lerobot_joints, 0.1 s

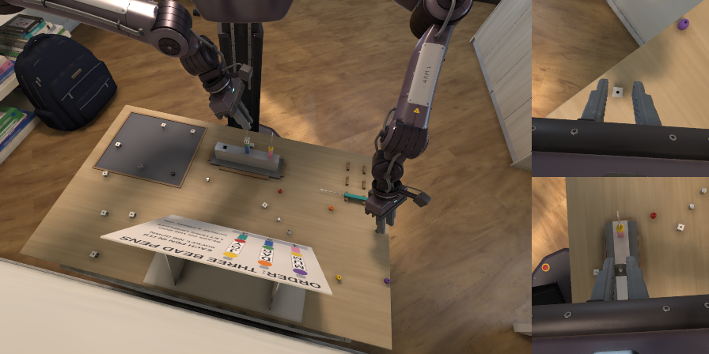R joints 90 46 -110 131 -44 -18 -85, 356 -15 259, 17 48 -86, 94 -33 0, 13. L joints 75 41 -110 67 -42 -24 -37, 640 354 117, 43 24 -87, 48 -87 0, 28. Torso joints 736. Base. Camera 835 -51 786, -49 11 -86, 12 99 5
{"right_j1.pos": 90.5, "right_j2.pos": 45.9, "right_j3.pos": -109.8, "right_j4.pos": 131.4, "right_j5.pos": -43.9, "right_j6.pos": -17.5, "right_j7.pos": -85.3, "right_grip.pos": 12, "left_j1.pos": 75.4, "left_j2.pos": 40.9, "left_j3.pos": -109.5, "left_j4.pos": 66.8, "left_j5.pos": -41.8, "left_j6.pos": -24.2, "left_j7.pos": -36.6, "left_grip.pos": 26, "t1.pos": 736.4, "forward.pos": 0.0, "left.pos": 0.0, "turn_left.pos": 0.0}

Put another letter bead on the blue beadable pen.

{"right_j1.pos": 89.9, "right_j2.pos": 45.7, "right_j3.pos": -110.0, "right_j4.pos": 131.0, "right_j5.pos": -43.4, "right_j6.pos": -17.9, "right_j7.pos": -85.8, "right_grip.pos": 0, "left_j1.pos": 75.4, "left_j2.pos": 40.9, "left_j3.pos": -109.5, "left_j4.pos": 66.8, "left_j5.pos": -41.8, "left_j6.pos": -24.2, "left_j7.pos": -36.6, "left_grip.pos": 26, "t1.pos": 736.4, "forward.pos": 0.1, "left.pos": 0.1, "turn_left.pos": 0.0}
